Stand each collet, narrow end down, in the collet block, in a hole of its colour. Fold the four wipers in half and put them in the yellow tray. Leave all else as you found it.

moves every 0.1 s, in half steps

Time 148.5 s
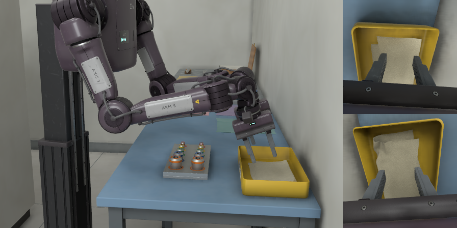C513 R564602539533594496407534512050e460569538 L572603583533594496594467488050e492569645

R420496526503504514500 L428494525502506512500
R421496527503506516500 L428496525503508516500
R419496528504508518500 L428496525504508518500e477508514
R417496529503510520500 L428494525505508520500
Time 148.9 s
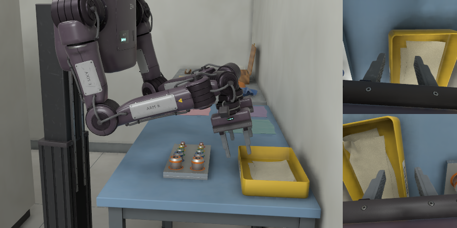C513 R547601544522598497404522518050e450573545 L557602588521598496596478482050e485572651

R417494529503510520500e464506525 L426494526505508520500
R419494528505508520500e464504523 L426496526505508520500
R421496527505508520500e466504524 L430494524504508518500
R428496525504508518500 L436494522503508516500
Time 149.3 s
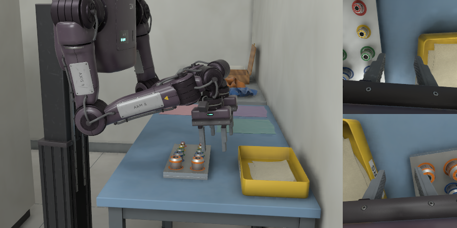C513 R529600550508600499403508525050e441574551 L541600594508600498597492476050e478573655

R440496521503506514500 L447496518503506514500
R453498516502504512500 L458496513502504512500
R470498510501502508500 L471496508
R487498505501502504500 L487500505501502504500
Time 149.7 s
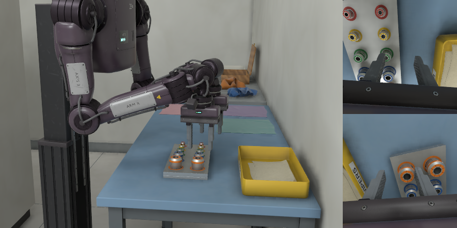C513 R521599553501600500404501528050e436574554 L533600596501600499596499473050e474574657

hold
L500498500500500500500
hold
B500502500
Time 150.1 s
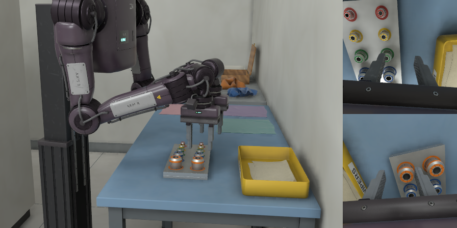C513 R521600553500600500404500528050e436574554 L533600596500600499596500472050e474574657

B499507501
B498515503
L499500504 B497522505
B497530506
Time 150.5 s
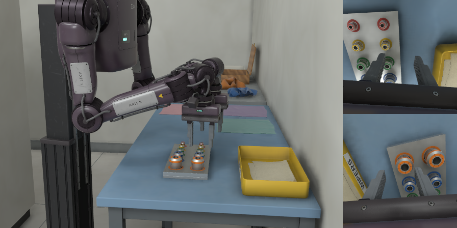C513 R522600561500600501404500527050e437574560 L534600604500600500596500473050e474574663

B496537507
B495542508
B494547509
B494552510
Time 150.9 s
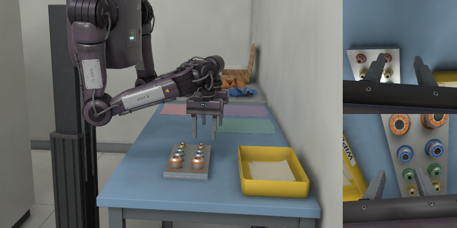C513 R527600583500600500403500525050e441574578 L538600627500600500597500476050e476574683

B493557510
B492560511
B492562512
B492563512
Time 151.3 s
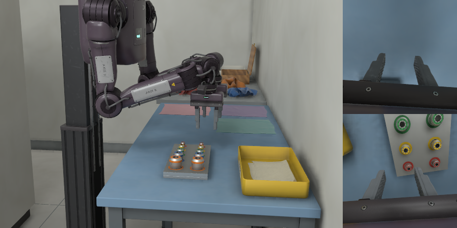C513 R531600614500600500402500521050e446574605 L541600658500600499598500479050e477574711

B492563512
B492564512
B493562512
B493560512
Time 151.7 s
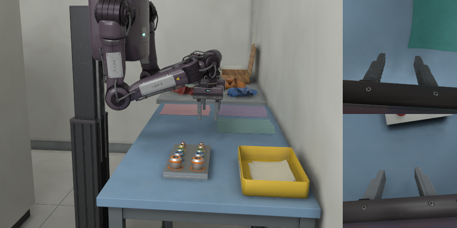C513 R535600646500600500402500518050e450574634 L543600690500600499599500483050e478574740

B493557511
B493553510
B494548509
B495542508
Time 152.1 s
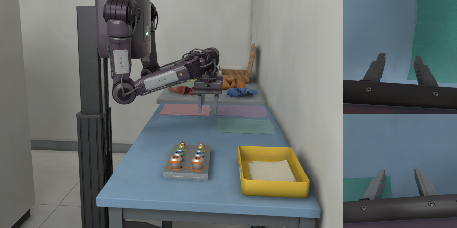C513 R538599672500600500401500514050e453574658 L544600716500600499599500486050e477574765

B496537507
B496530506
B497523504
B498516503
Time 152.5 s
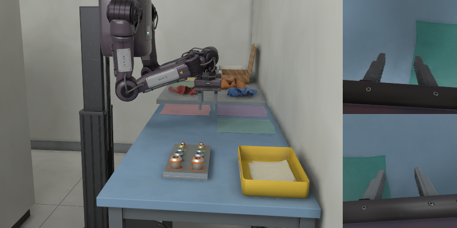C513 R539600686500600500401500513050e454574672 L544600731500600499599500488050e476574780

B499508501
hold
hold
hold
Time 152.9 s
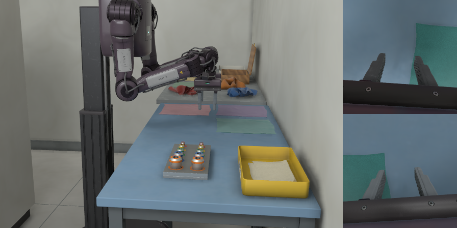C513 R539600686500600500401500513050e455574675 L544600731500600500599500488050e476574782

hold
hold
R515506501500500500484 L515506501500500500484
R535514498 L535514498
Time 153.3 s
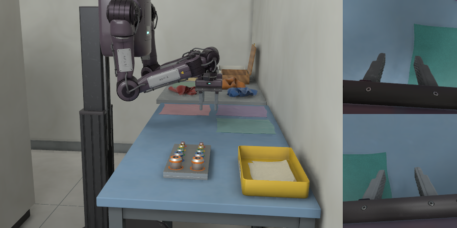C513 R541601687500600500401500513050e456574674 L547601731500600500599500488050e477574781

R554520496500498500500 L552520497
R564524497 L561524498500498500500
R567524498 L565524499
R565524499499498498500 L565524499
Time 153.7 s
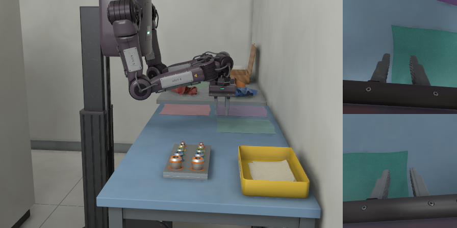C513 R556606686499600500401499512034e468573674 L561607731499600500599501489034e484573774

R565524499 L563522499499498498500
R564524497 L563524499
R564526497 L563526497
R563530497499498498500 L561528498502498499500
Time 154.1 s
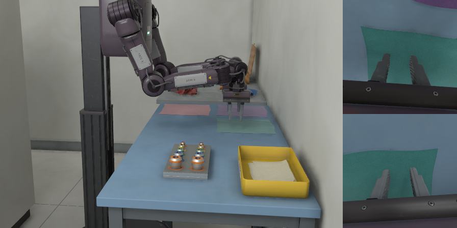C513 R571613686499600500401500511034e481569671 L576613731499600499599500490034e492570767

R554532498 L552532499
R542534498 L542534500
R529532498 L528532501
R517526500 L517526500
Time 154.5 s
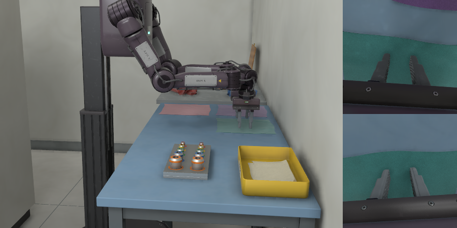C513 R580620686500600499401500510034e490565669 L584621731499600500600501490034e500566763

R507518502 L506518500
R500512500502500499500 L500512500499500498500
R497508499 L498508501
R498506501 L496506501
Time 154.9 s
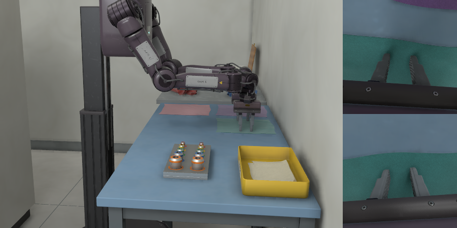C513 R581623686500600500401500510034e492564669 L585623730500600500600500490034e500566762

R498504501
R498506501 L498504501
hold
hold
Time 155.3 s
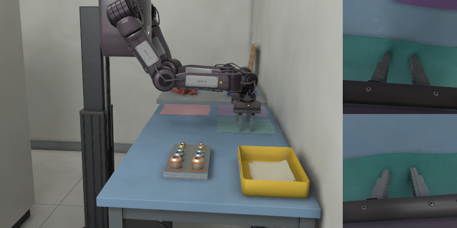C513 R581623686500600500401500510035e492564669 L585623730500600500600500490034e500566762

R498506501500500500495 L498504501500500500495
hold
hold
hold
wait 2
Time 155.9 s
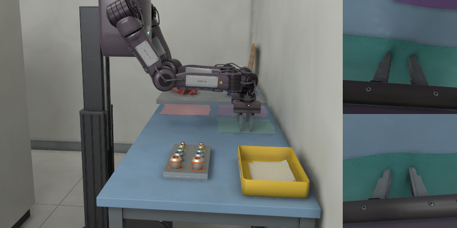C513 R581623686500600500401500510030e492564669 L585623730500600500600500490030e500566762

R498506501500500500495 L498504501500500500495
hold
hold
hold
R496506501500500500495 L498504501500500500496
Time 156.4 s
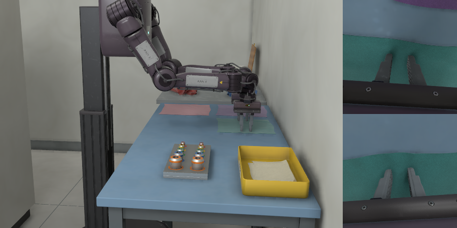C513 R581623686500600500401500510026e492563669 L585623730500600500599500490026e500566762

hold
hold
hold
R497506499500500500495 L498504501500500500495
hold
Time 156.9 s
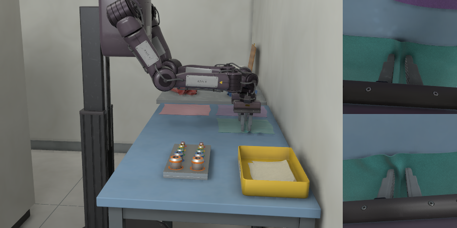C513 R581623686500600500401500510018e492564669 L585623730500600500599500490018e500566762

hold
hold
R496506499500500500495 L498504501500500500495
hold
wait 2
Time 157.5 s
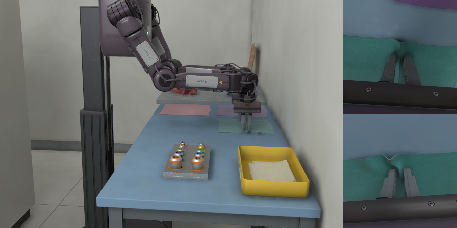C513 R581623686500600500401500510014e492564669 L585623730500600500599500490014e500566762

R497506499500500500493 L496504501500500500493
R497506499500500500493 L496504501500500500493
R496506499500500500495 L498504501500500500495
hold
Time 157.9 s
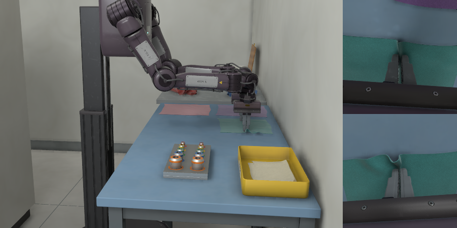C513 R581623686500600500401500510002e492564669 L585623730500600500599500490005e500566762

hold
hold
hold
hold
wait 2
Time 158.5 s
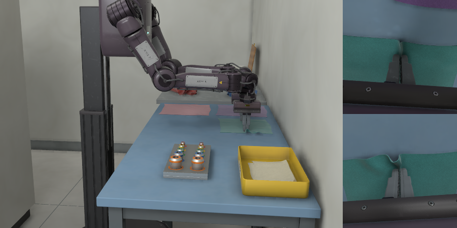C513 R581623686501600500401500510002e492564669 L585623730500600500599500490002e500566762

R496490499 L496490501
R494474500 L494472502
R494454500498500494500 L494454502500500494500
R494442500497500486500 L494442500499500485500
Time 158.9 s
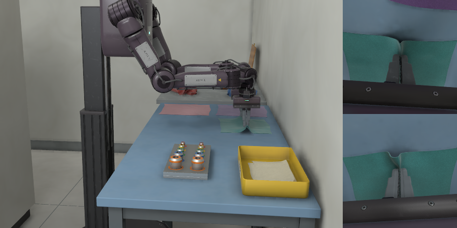C513 R580616686504600499401504510002e490565669 L585616731504600499599496490002e499567763

R492438501499502484500 L494438500499500484500
R494440500498502482500 L494440500498500482500
R493442498498500482500 L493444498498502482500
R489444498498500482500 L491444499498502482500
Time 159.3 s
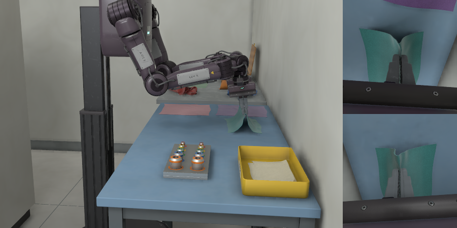C513 R579603686518598498402518511002e484568668 L583603730518598498598482489002e495569769

R481446500498502482500 L483446500498502482500
R473450501496502482500 L475448500498500482500
R466454499496502482500 L466452501498500482500
R460458499499502485500 L462456500499502484500e487504543
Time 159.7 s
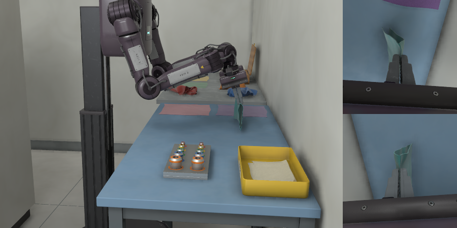C513 R573592686531595496406532512002e476571664 L578592730532595496594468489002e490571777

R456462501499500492500 L458462500
R455464499 L456464501
R458468500500500500500 L460468499
R462470500 L463470498500500500500
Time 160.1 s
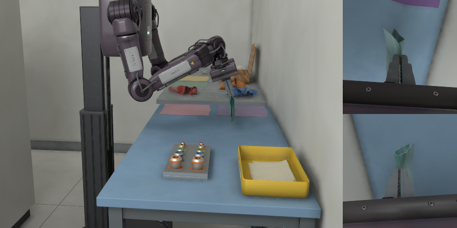C513 R563584686534594496407534512002e469573664 L569584730534594496593466489002e489571784

R468476500 L468476500
R477482500 L475482500
R485490499 L487490500
L496496499
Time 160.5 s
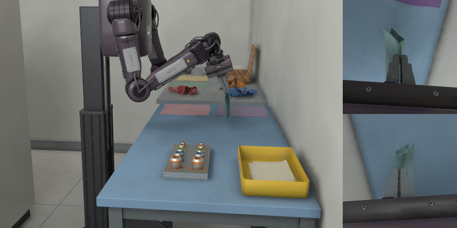C513 R559581686533594496407534511002e466574665 L565581730534594496593466488002e488571787

hold
hold
hold
hold
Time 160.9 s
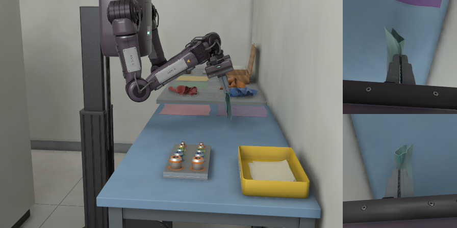C513 R559581686533594496407534512002e466574665 L565581730534594496593466488002e488571787

L497498499
R497500499 L497498497
hold
hold
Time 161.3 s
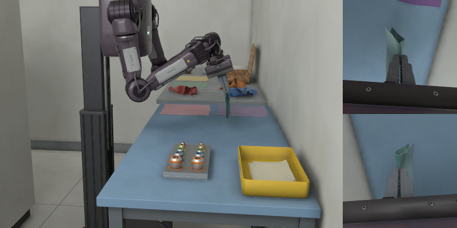C513 R559581685533594496407534512002e466574665 L565581730534594496593466488002e489571787

R497498499 L498498501
hold
hold
hold
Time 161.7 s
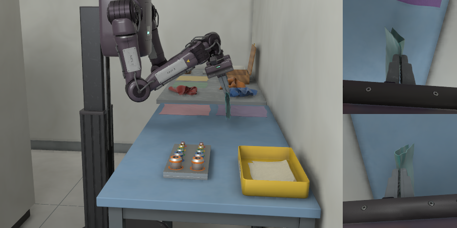C513 R559581685533594496407534512002e466574665 L565581730534594496593466488002e489571787

hold
hold
B500497499
B501491498
